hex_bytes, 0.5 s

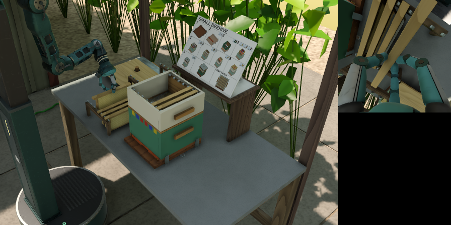R -307 1191 1768, 14 97 -17, -62 23 75, 17, tips 0 -26 153, 10 6 149, -10 6 149. Base. Camera 1360, 1 61 80, 100 -1 0

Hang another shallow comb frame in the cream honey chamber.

76F4A03A9857806830FC2800800800800800800800800800800800800
